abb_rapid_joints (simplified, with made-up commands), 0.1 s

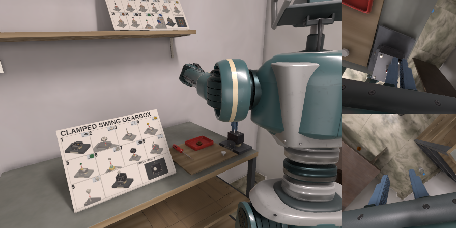R joints 115 54 -123 120 -83 72 -120, 390 -228 180, -1 0 -100, -2 100 0, 40. L joints 94 18 -115 81 -82 67 103, 504 75 97, 0 0 -100, 67 -74 1, 6. Torso joints 488. Base. Camera -549 346 530, 95 6 -30, 5 -100 -6
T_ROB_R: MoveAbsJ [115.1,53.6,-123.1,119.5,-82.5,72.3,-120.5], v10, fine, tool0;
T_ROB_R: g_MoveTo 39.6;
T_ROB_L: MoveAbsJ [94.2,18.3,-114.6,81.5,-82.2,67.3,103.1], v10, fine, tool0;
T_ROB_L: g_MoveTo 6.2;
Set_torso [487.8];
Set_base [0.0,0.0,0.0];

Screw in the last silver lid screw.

T_ROB_L: MoveAbsJ [93.3,18.5,-113.2,81.3,-83.5,68.6,74.3], v60, fine, tool0;
T_ROB_L: g_MoveTo 3.6;
Set_base [-0.2,0.1,0.0];
